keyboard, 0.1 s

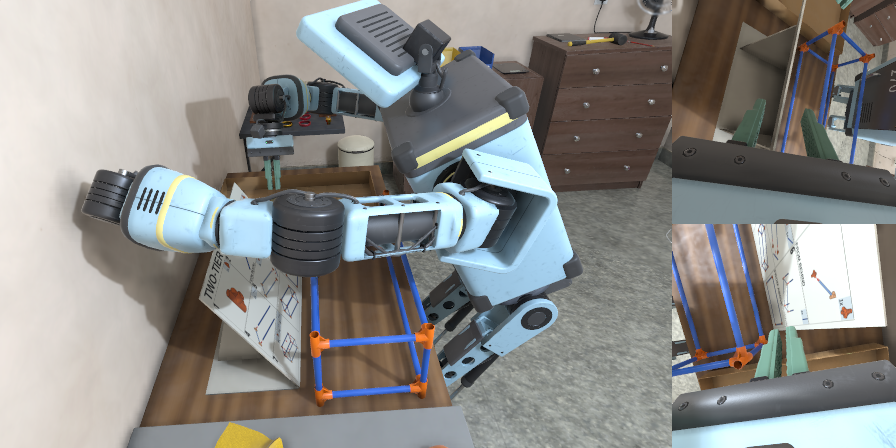R -174 516 966, 2 93 -38, -100 0 -6, 8. L -276 471 686, 34 74 58, 89 -45 6, 44. Base. Camera 770, -2 55 83, 100 3 0

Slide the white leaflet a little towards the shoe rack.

L> d2 f5 w9
